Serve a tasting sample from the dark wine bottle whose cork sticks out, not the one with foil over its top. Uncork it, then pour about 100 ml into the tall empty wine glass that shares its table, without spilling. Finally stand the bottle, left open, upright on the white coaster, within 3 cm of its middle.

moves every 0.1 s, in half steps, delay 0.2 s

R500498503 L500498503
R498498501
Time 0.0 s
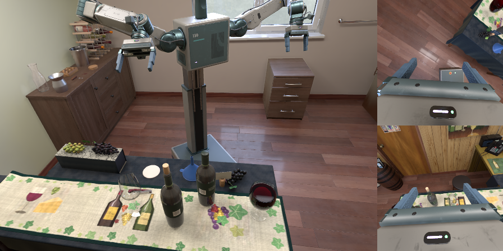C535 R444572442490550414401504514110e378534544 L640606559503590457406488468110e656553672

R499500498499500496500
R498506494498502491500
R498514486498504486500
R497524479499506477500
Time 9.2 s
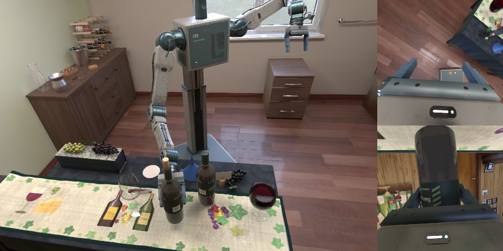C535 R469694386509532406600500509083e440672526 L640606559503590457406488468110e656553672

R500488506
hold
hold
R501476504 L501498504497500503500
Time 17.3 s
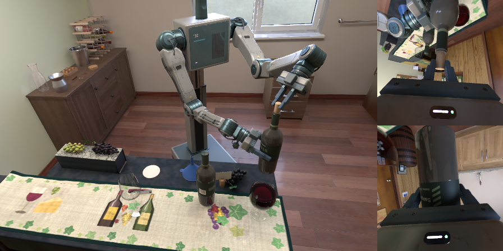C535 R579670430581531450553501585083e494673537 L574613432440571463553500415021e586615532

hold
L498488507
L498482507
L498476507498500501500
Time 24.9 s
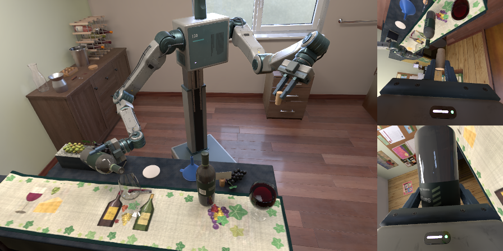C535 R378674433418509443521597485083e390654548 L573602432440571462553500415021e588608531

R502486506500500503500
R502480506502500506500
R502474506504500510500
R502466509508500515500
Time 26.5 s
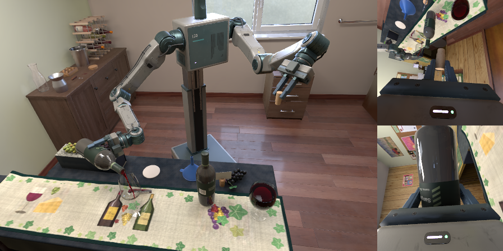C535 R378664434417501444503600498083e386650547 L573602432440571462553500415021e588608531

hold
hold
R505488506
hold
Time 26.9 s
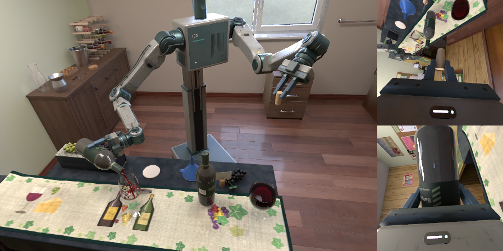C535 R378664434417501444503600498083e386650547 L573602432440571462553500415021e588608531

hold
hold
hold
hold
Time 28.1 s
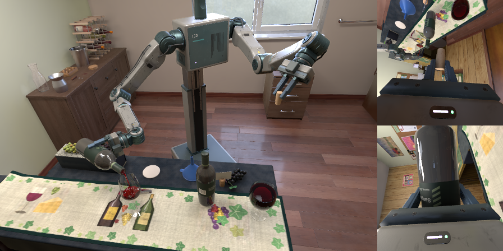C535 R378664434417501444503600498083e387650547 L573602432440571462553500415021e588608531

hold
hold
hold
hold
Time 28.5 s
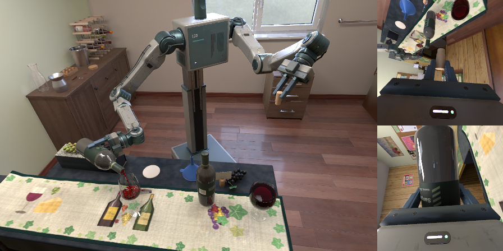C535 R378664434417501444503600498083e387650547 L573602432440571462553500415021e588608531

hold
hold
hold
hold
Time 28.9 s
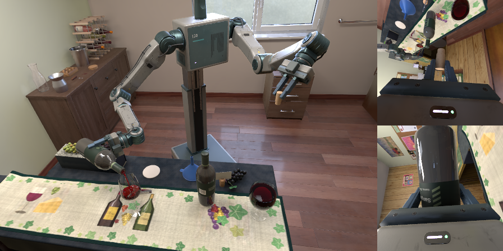C535 R378664434417501444503600498083e387650547 L573602432440571462553500415021e588608531

hold
hold
hold
hold
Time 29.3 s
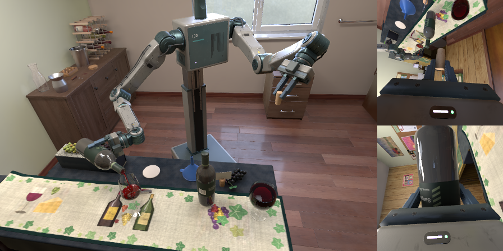C535 R378664434417501444503600498083e387650547 L573602432440571462553500415021e588608531

hold
hold
hold
hold
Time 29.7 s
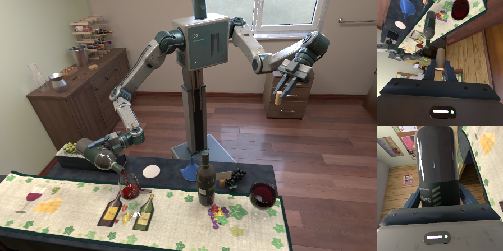C535 R378664434417501444503600498083e387650547 L573602432440571462553500415021e588608531

hold
R504490505497500500500
R504506505492500494500
R505524503485500483500
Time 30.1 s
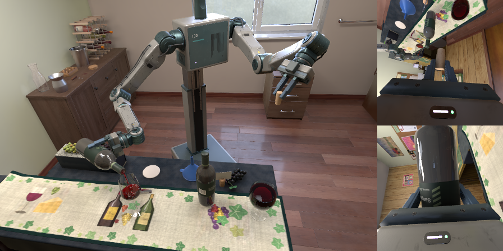C535 R378664434417501444503600498083e387650547 L573602432440571462553500415021e588608531

R507544502478500474500
R510556499472500466500
R511562501470500463500
R513560499468500461500
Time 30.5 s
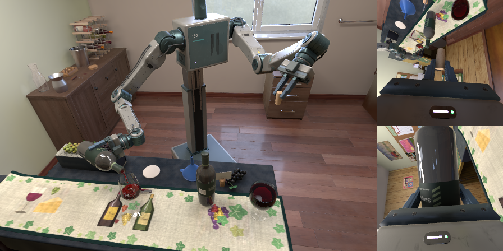C535 R379667434417504444510599492083e388652548 L573602432440571462553500415021e588608531

R511556501466500461500
R508550501466500461500
R504544505467500460500
R502536506468500461500
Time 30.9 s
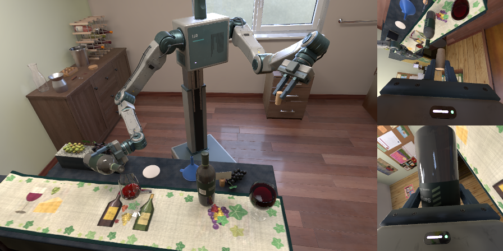C535 R380679433419512443531592476083e392656548 L573602432440571462553500415021e588608531

R514528504468498461500
R533520498467496460500
R558510497467496460500
R581502501467496460500
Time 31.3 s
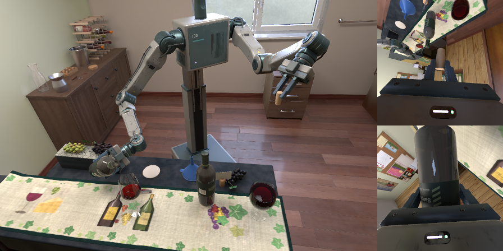C535 R380687432423520440550577461083e392657550 L573602432440571462553500415021e588608531

R601492518467498460500
R612484540467500460500
R615476567468502461500
R615472588468504461500
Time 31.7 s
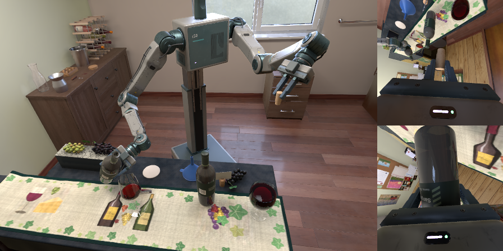C535 R390690432429526434566556450083e395660551 L573602432440571462553500415021e588608531

R612474606467506462500
R610480613467508462500
R608496610468508464500
R603514599471506467500
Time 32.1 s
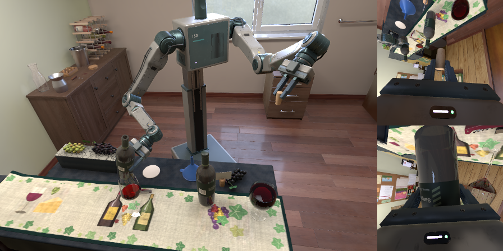C535 R408687442434529431575531442083e398665559 L573602432440571462553500415021e588608531

R583536573478504474500
R561550545484502482500
R535552525
R518546511
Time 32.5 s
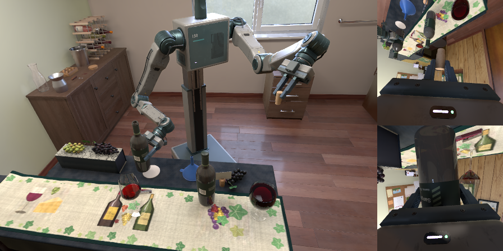C535 R424689457437530428577506436083e409674573 L573602432440570462553500415021e588607531

R508536506
R504526505
R504514507
R504502507
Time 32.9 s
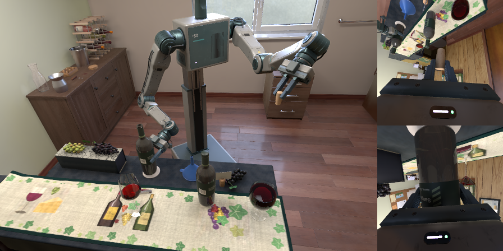C535 R428698460438531427576501436083e416678578 L573602432440571462553500415021e588607531

hold
hold
hold
hold
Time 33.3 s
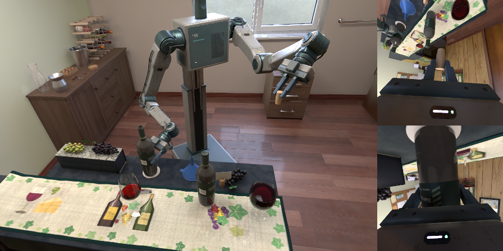C535 R428700460438530427576500436083e417678579 L573602433440570462553500415021e588607531

hold
R503492503498500501500
hold
hold
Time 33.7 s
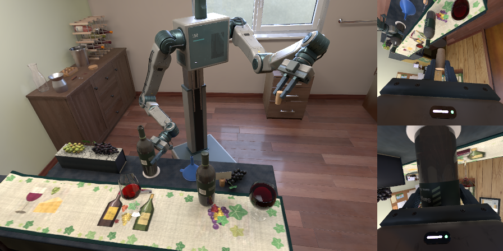C535 R428700460439530427576500436083e417678579 L573602433440570462553500415021e588607531

R501492502
R501492504
hold
hold
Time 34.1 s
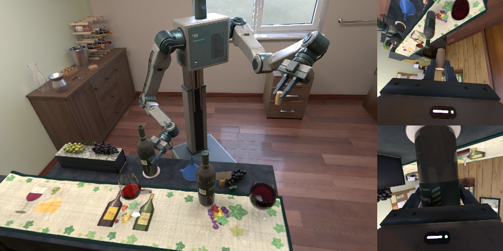C535 R428700460439530427576500436083e417679579 L573602432440570462553500415021e588607531

hold
hold
hold
hold
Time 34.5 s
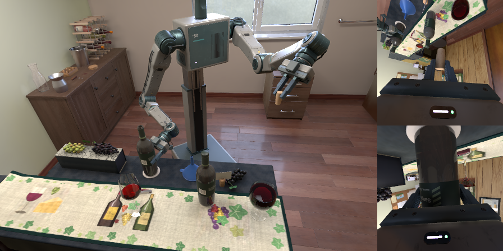C535 R428700460439530427576499436083e417679579 L573602432440570462553500415021e588607531

hold
hold
R501496504500500500527
hold
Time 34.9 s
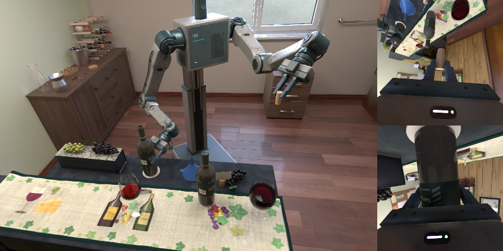C535 R428700460439530427576500436083e417679579 L573602432440570462553500415021e588607531

hold
hold
hold
L500498503
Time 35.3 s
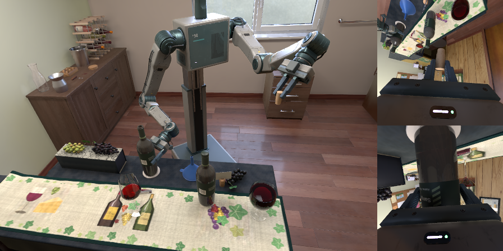C535 R428700460439530427577499436101e417678579 L573602433440570462553500415021e588607531

R503498503 L500504503
R511496512503500500500 L501516507
R520492525 L504538510501500502500
R533486540 L506562516
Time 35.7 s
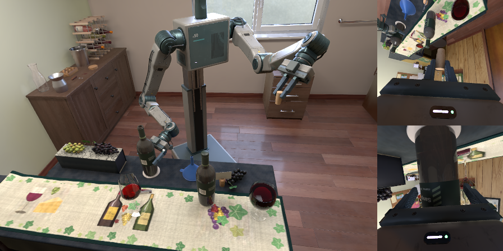C535 R428700460439530427576500436110e417678579 L573602433440570462553500415021e588607531

R546476555 L507586520503498503500
R558466572 L508612525503498503500
R566456581 L508628525503496503500
R566442581 L510640526503496503500
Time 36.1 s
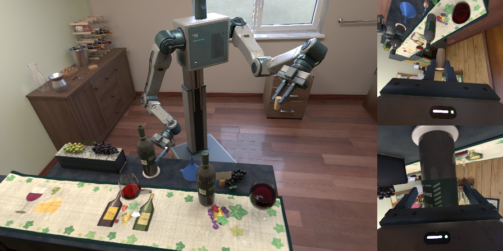C535 R432699465439531427577500436110e420680584 L574610434440570463553501416021e587614532

R559430573 L510644526503494503500
R549426561 L510646526500492503500
R538432546 L510648526498492501500
R528444534 L510648526498490501500
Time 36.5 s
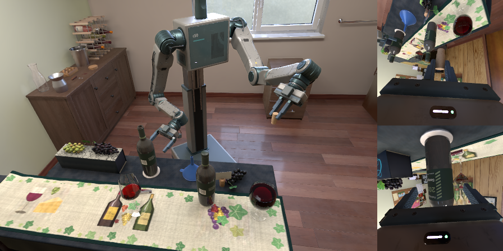C535 R442692477439531427577500436110e431682596 L575631437439570462555503417021e585629538

R518458524 L508646527498490501500
L508646527498488501500
L508646527499488498500
R501494504 L508646527499488498500
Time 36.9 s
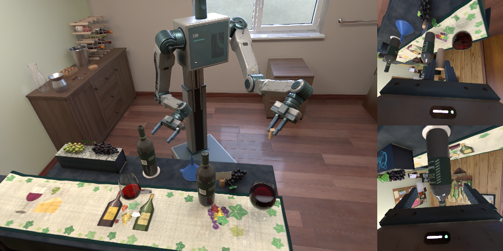C535 R447683482439531427577500436110e440683602 L576651440440569459559503419021e583644546

L510646529497488497500
L510646529497488497500
L511646530499488496500
L511644530499488496500
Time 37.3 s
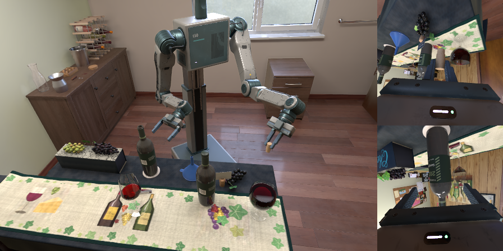C535 R448681484439531427576500436110e441683603 L578674444443569455563503423021e581655554

L511638530499490496500
L508624527499492496500
L506606524500494497500
L505580517500496497500
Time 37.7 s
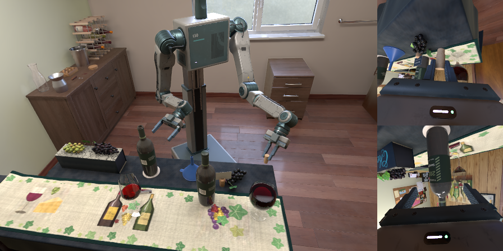C535 R448681484439531427576500436110e441683603 L579700449447570451569501427021e579662562

L503558513
hold
hold
L501502504
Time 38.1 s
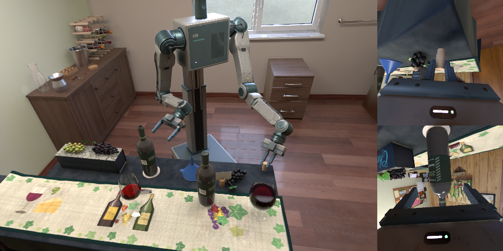C535 R448681484439531427576500436110e441683603 L580715452450570450570500429021e580665565

hold
hold
hold
hold
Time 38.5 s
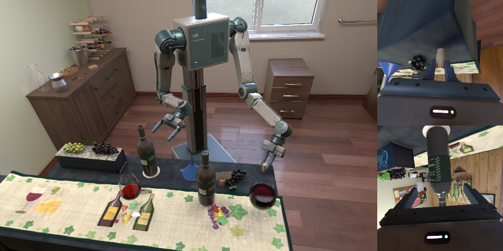C535 R448681484439531427576500436110e441683603 L580717452450571450571500429021e580665565

hold
R500500500 L502498499
R499502498 L502498496
hold
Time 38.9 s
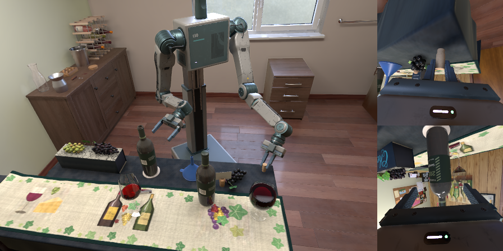C535 R448681484439531427576500436110e441683603 L580717452450571450571500429021e580665565

hold
hold
R500498503
hold
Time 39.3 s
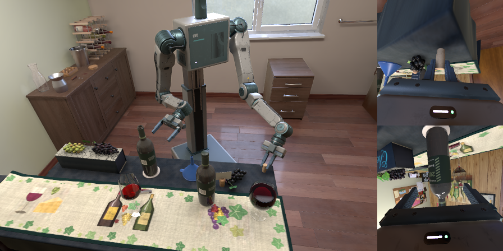C535 R448682483439531427576500436110e441683602 L580717451450571450571500429021e580664564

hold
L500498503
L500502503
L500506503
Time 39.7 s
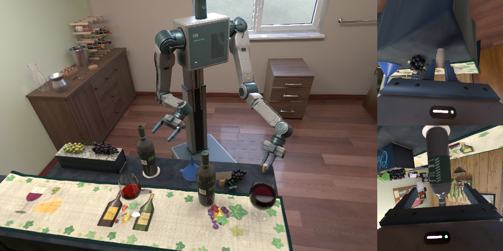C535 R448682483439531427576500436110e441683602 L580717451450571450571500429021e580664564

L500510503
L501512502
L501512502
L501514502
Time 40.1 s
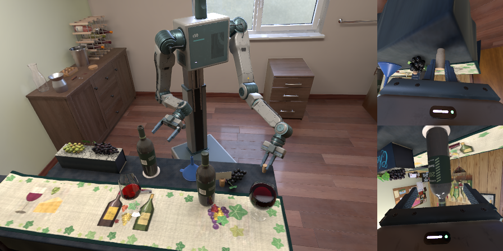C535 R448682483439531427576500436110e441683602 L580718451450571450571500429021e580664564

L500514503
L500514503
L500496503
hold
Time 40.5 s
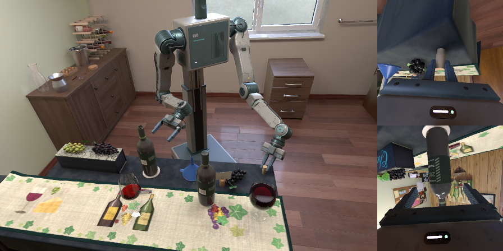C535 R448682483439531427576500436110e441683602 L581720451450570450571500429021e581664564

hold
hold
hold
hold
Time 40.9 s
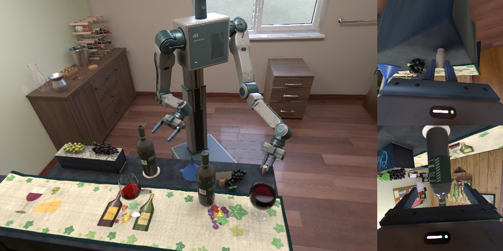C535 R448682483439531427576500436110e441683602 L581720451450570450571500429021e581664564

L500496503500500500529
hold
hold
hold
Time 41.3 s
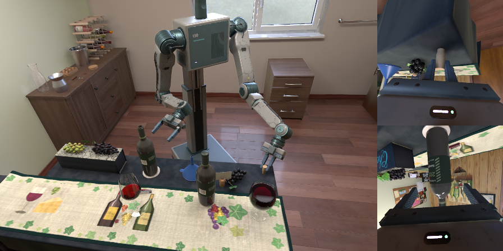C535 R448682483439531427576500436110e441683602 L581720451450571450571500429021e581664564

hold
hold
hold
L505490509
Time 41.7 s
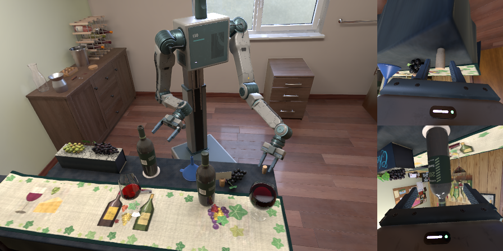C535 R448682483439531427576500436110e441683602 L581720451450571450571500429050e581664564

L513480515
L522466526
L531454532
L539442541
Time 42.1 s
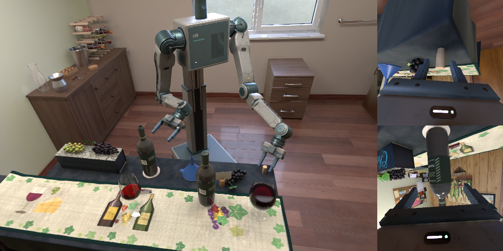C535 R448682483439531427576500436110e441683602 L581719452450571450571500429050e581665565

L542436548
L544434547
L538440544
L530450535
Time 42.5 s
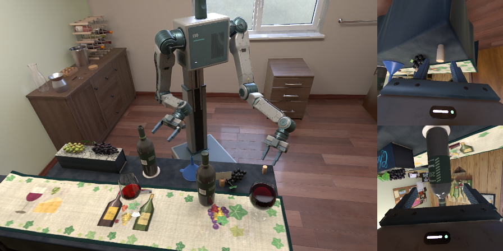C535 R448682483439531427576500436110e441683602 L586712457450571450571500429050e582668570

L524464527
L515478517500500500500
hold
hold
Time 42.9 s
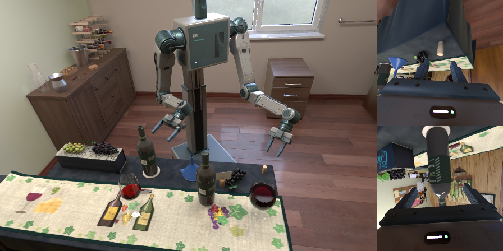C535 R448682483439531427576500436110e441683602 L592704463450571450571500429050e584671574

L500496503
L500496503
hold
hold
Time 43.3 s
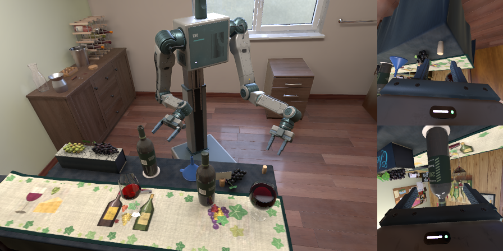C535 R448682483439531427576500436110e441683602 L593702464450571450571500429050e585671575

hold
hold
hold
hold
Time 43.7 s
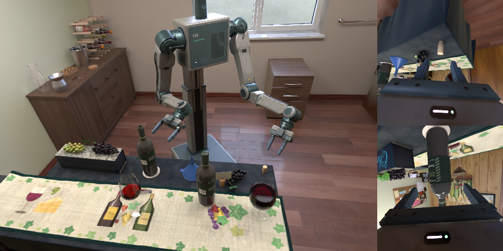C535 R448682483439531427576500436110e441683602 L593702464450571450571500429050e585671575

hold
hold
hold
hold
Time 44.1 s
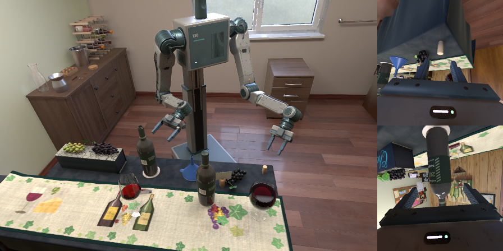C535 R448682483439531427576500436110e441683602 L593702464450571450571500429050e585671575

hold
hold
hold
hold
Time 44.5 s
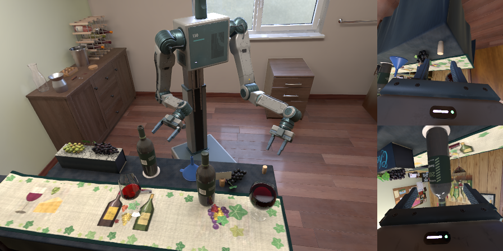C535 R448682483439531427576500436110e441683602 L593702464450571450571500429050e585671575

hold
hold
hold
hold
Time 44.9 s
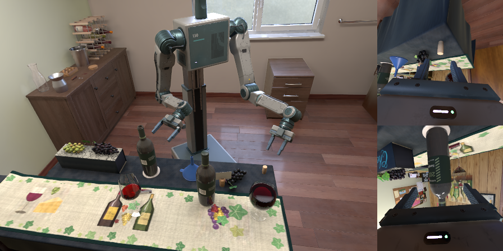C535 R448682483439531427576500436110e441683602 L593702464450571450571500429050e585671575

done
